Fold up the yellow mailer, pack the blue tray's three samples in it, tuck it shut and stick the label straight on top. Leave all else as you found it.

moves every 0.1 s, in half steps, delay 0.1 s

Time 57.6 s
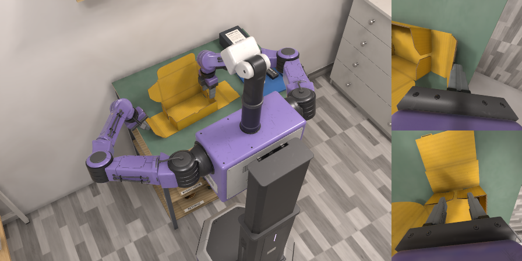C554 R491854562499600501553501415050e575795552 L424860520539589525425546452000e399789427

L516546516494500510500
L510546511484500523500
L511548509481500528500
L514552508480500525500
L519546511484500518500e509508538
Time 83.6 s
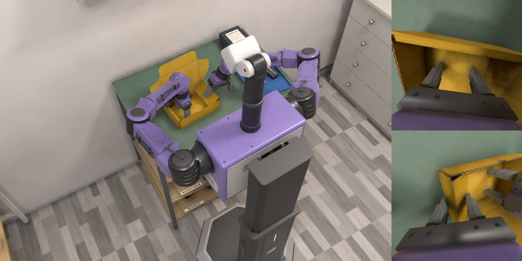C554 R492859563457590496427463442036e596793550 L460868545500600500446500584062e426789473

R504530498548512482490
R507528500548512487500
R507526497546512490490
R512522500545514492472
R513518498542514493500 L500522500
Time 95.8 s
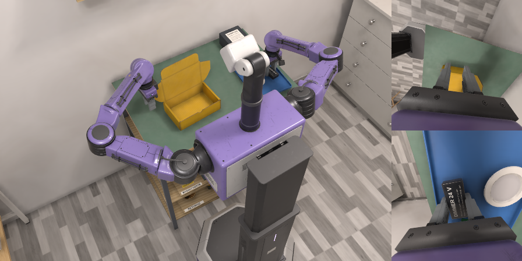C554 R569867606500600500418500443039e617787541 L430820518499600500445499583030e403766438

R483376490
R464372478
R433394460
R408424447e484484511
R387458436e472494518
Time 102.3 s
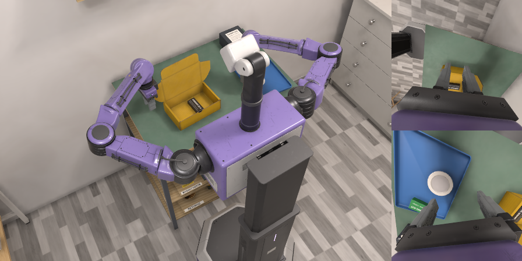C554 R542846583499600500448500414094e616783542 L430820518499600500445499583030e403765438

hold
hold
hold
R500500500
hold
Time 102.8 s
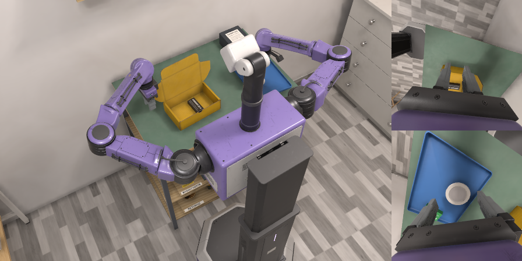C554 R555849587500600500456500410094e622782538 L430820518499600500445499583030e403765438

R495512504
R484534507
R478558510
R478574510
R486574508
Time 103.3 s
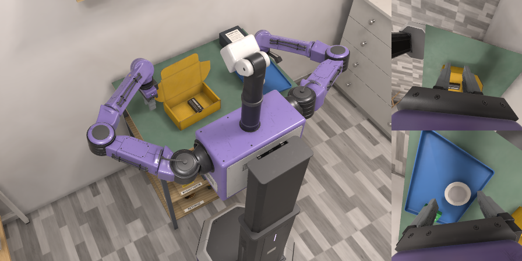C554 R553854588500600500456500410094e619784540 L430820518499600500445499583030e403765438

R493566503e482522510
R497552501500500500500e491522504
R501540498
R498528499
hold
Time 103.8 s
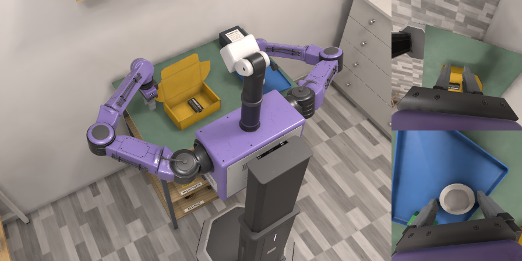C554 R551866589500600500456500410094e616788541 L430820518499600500445499583030e403766438

R500506500
hold
R501500498500500500497
hold
R500500500500500500497
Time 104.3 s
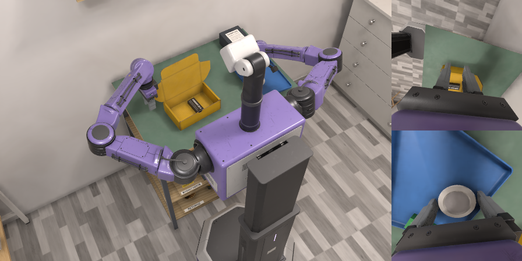C554 R551867589500600500456500410091e616788541 L430820518499600500445499583030e403766438

hold
R500500500500500500497
hold
R500500500500500500497
hold
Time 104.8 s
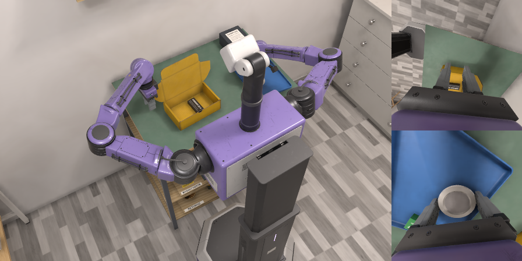C554 R551867589500600500456500410081e616788541 L430820518499600500445499583030e403766438

R500498500500500500497
hold
R500498500500500500497
hold
R500500500
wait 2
R498454499
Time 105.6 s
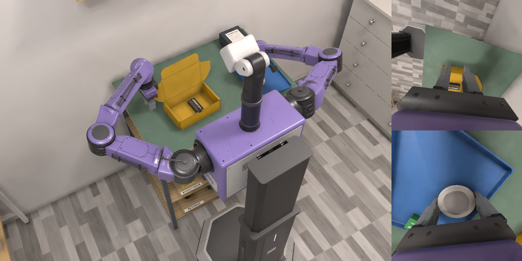C554 R551867589500600500456500410079e616788541 L430820518499600500445499583030e403766438

R495408497
R477370491502492501500
R457370479500484500500
R423396465500470500500e472484518
R394430455498460499500
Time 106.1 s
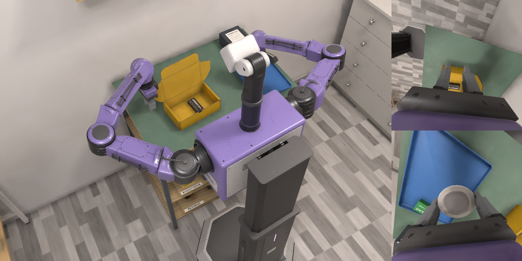C554 R548849587500600501460500408079e618784541 L430820518499600500445499583030e403766438

R373466447498452499500
R365488442500450500500
R361500439500450500500
R361504437500450500500e398514537
R362506435500450500500
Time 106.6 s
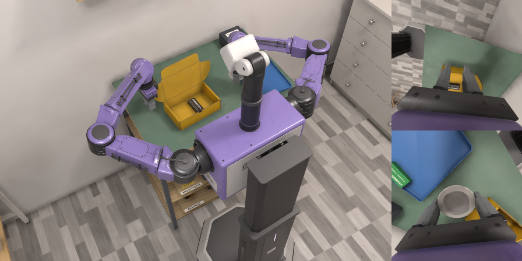C554 R520843576500600500494500400079e600783550 L430820518499600500445499583030e403765438

R364508434500448500500
R365508433500448500500e386514518
R366506431499450502500e379514511
R367506426501450503500e377516503
R368506425501450503500e379512495
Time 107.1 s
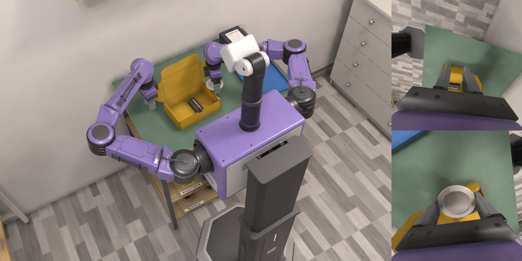C554 R493845562501600500529500404079e576786554 L430820518499600500445499583030e403766438

R369506423501448503500e376514485
R369506423500452500500e375512476
R369506423500464500500e369510465
R376506427e376508458
R409504445
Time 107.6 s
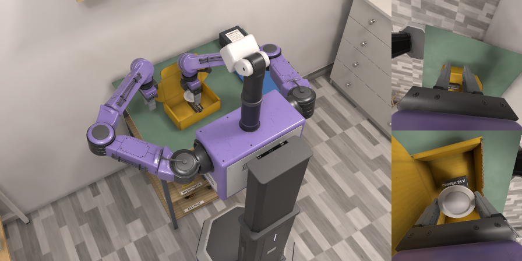C554 R470846549501600500554499416079e556788550 L430820518499600500445499583030e403765438

hold
hold
hold
R501500503
hold
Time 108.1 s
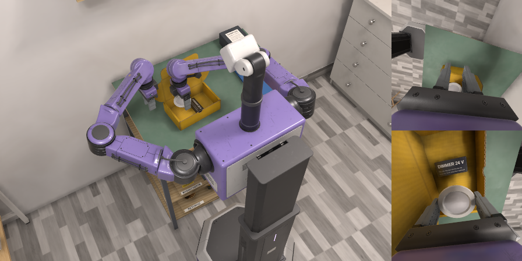C554 R461846543500600500556500417079e545788546 L430820518499600500445499583030e403765438

hold
R500528500
R500556500
R502582501e501546491
R500588500
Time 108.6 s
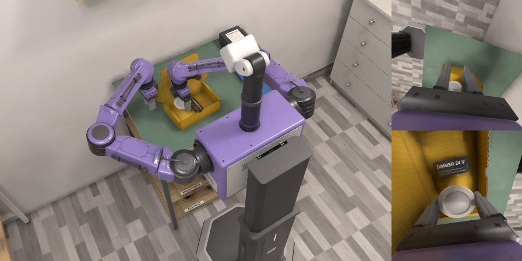C554 R461853544501600500556500417079e544791545 L430820518499600500445499583030e403765438

R500578500
R500562500
R501544498
R501530498
R500520500
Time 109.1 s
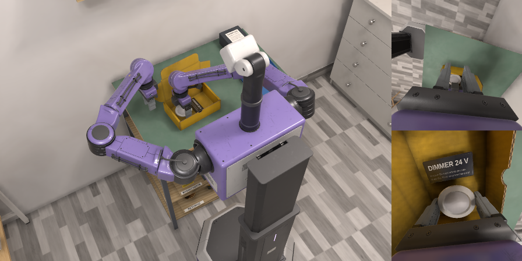C554 R461865544501600500556500417079e544798544 L430820518499600500445499583030e403766438

R500514500499500502511
hold
hold
hold
hold
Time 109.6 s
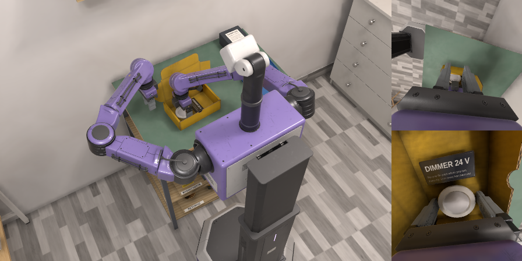C554 R461867544500600500556500417090e544798543 L430820518499600500445499583030e403766438

hold
R500470500e502492504
R500440500e506476509
R503414502e508462514
R508406502e511454516
R518408509e519456519
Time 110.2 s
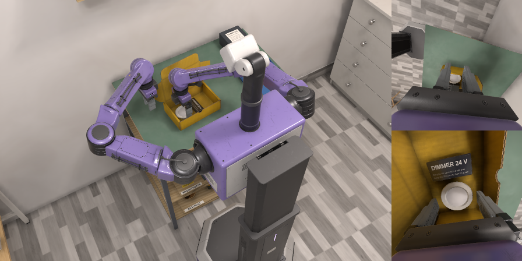C554 R461857544500600500556500417090e545794545 L430820518499600500445499583030e403766438

R530414516
R548430529
R563444536501502498500
R575464543501508498500e571478526
R580476546500518500500e577490523
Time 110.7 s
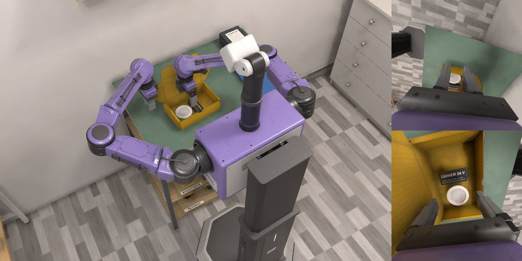C554 R470843549500600501555501416090e555786550 L430820518499600500445499583030e403765438

R581486547498530499500
R583490548498540499500
R583494548500548500500
R585494549500552500500e581484509
R583494548500552500500e581490505
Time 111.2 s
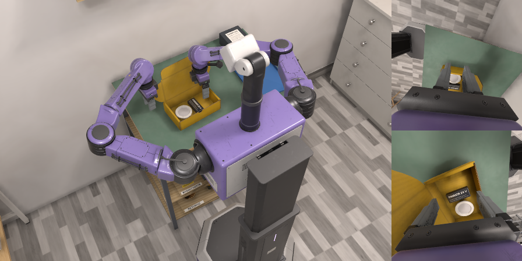C554 R487841558499600500531501405090e571784554 L430820518499600500445499583030e403765438

R584494551499552497500e572492501
R580496553499552497500e574492498
R579498555499552497500e566492495
R577502558500552500500
R576502560500550500503
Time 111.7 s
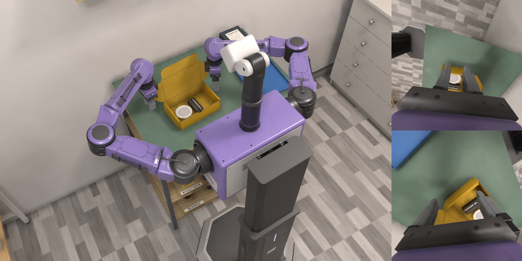C554 R501840568500600500500500400090e583783554 L430820518499600500445499583030e403766438

R574508563500550500500
R571508564500550500500
R567512566500552500500e540500492
R566512568500552500500e536504491
R565512570500552500500e534508490
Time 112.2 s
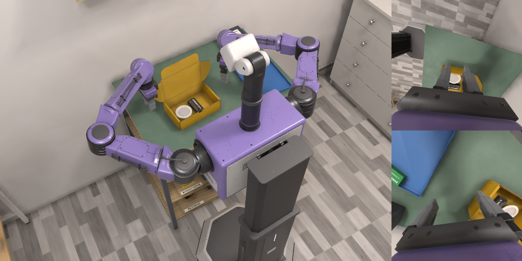C554 R516842582500600500462500408093e595781551 L430820518499600500445499583030e403766438

R567512571501552498500
R565514570501552498500
R565514570501552498500
R565514570500552500500
R565512570500552500500
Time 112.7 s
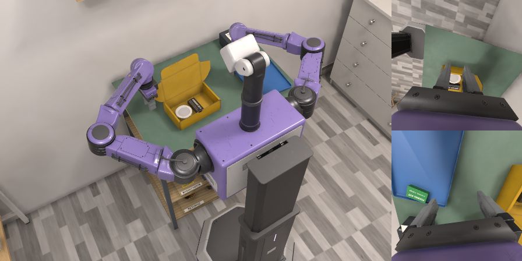C554 R528844594500600500435500424093e599782550 L430820518499600500445499583030e403765438

R565512570500550500500e509504496
R566514568500550500500e507510497
R565514570500552500500
R565514570500552500500
R565514570503552499500
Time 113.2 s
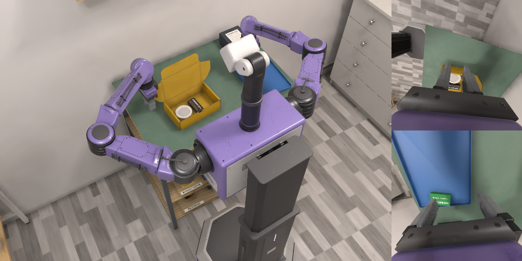C554 R542847609500600499411500455093e600782550 L430820518499600500445499583030e403765438

R561512565503548499500
R545508549503536499500
hold
hold
hold
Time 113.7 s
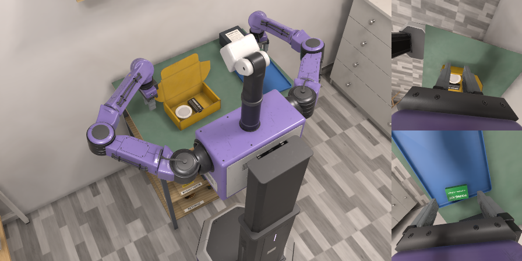C554 R551849618500600500403500477093e599783550 L430820518499600500445499583030e403765438

hold
R500522512500500500497
R498544522
R499566525500500500497e462534509
R496572521500500500500
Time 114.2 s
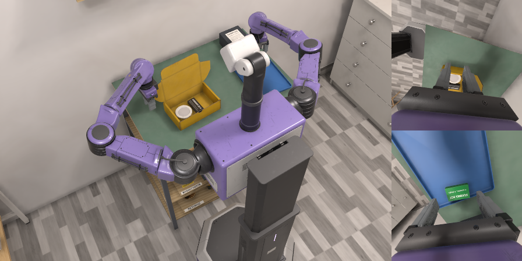C554 R551854621500600500403500477087e595785551 L430820518499600500445499583030e403765438

R500570512500500500497
R501560505
R502546501500500500497
R500534500
R498522499500500500497
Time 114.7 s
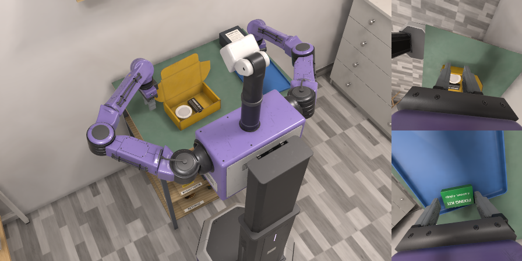C554 R551865622500600499403500477081e591789552 L430820518499600500445499583030e403765438

hold
R500502500
R500498500502500501497
hold
R500498500500500500497
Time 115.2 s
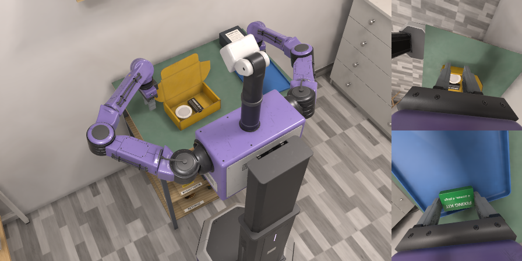C554 R550867622500600500403500477075e590790552 L430820518499600500445499583030e403765438

hold
R500500500500500500497
hold
R500500500500500500497
hold
hold
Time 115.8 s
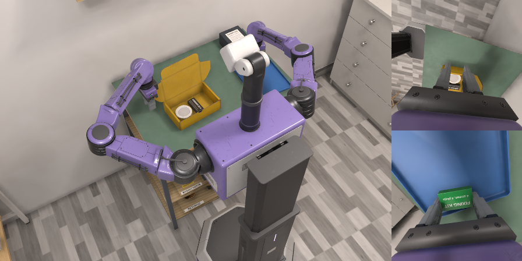C554 R550867622500600500403500477069e590790552 L430820518499600500445499583030e403765438

hold
R500476500
R500452500
R498430499
R498424496e520474498
R494424491500496500500
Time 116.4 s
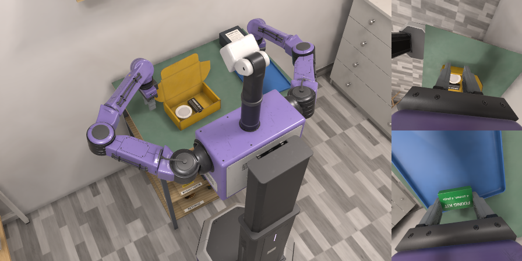C554 R550860622500600500403500477069e592787552 L430820518499600500445499583030e403765438

R489426487500488500500
R481432477500476500500
R474438470500462500500
R467450459500454500500
R459462452500450500500
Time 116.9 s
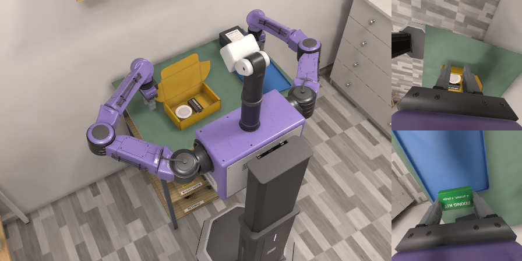C554 R548847619500600500406500467069e596783551 L430820518499600500445499583030e403765438

R453476446500448500500e515500495
R450486444498448499500
R451496442498448499500
R451498442498448499500
R449500441500448500500
